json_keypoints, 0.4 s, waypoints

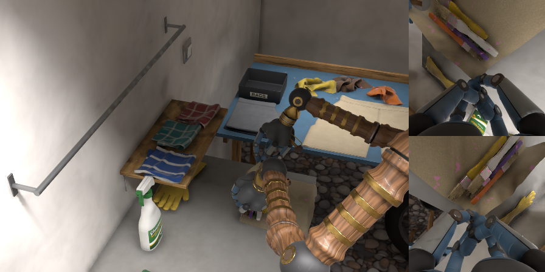R 565 -279 996, 39 24 -89, 91 4 41, 0, tips 0 -7 176, -25 0 113, 0 10 178, 15 0 152. L 570 -23 996, 38 -31 -87, -91 5 -41, 0, tips 0 5 175, -25 0 113, 0 -11 178, 15 0 152. Base. Camera 279 1205 2206, 27 -76 -59, -95 -32 -1
{"right": {"points": [518.7, -308.0, 1103.2, 556.1, -279.8, 992.3, 574.4, -279.1, 1000.4], "thumb": [0.0, -7.1, 176.2], "index": [-25.3, 0.0, 113.4], "middle": [0.3, 10.4, 177.9], "ring": [14.5, -0.1, 151.7]}, "left": {"points": [525.3, 13.9, 1100.7, 561.2, -22.9, 991.8, 579.4, -23.8, 999.9], "thumb": [0.0, 5.4, 175.3], "index": [-25.3, 0.0, 113.1], "middle": [-0.4, -10.8, 178.1], "ring": [14.7, -0.1, 151.7]}, "base": [0.0, 0.0, 0.000]}

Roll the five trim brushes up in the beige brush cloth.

{"right": {"points": [513.4, -307.2, 1112.6, 547.1, -278.7, 1000.6, 565.6, -277.7, 1008.1], "thumb": [0.0, -3.7, 173.6], "index": [-26.1, 0.0, 114.6], "middle": [-0.1, 2.9, 174.5], "ring": [16.8, -0.1, 149.8]}, "left": {"points": [517.7, 14.1, 1110.1, 550.1, -22.1, 999.9, 568.9, -23.3, 1007.7], "thumb": [0.0, 3.4, 173.5], "index": [-26.3, 0.0, 113.4], "middle": [0.1, -3.4, 173.7], "ring": [17.5, -0.1, 149.8]}, "base": [0.0, 0.1, 0.000]}
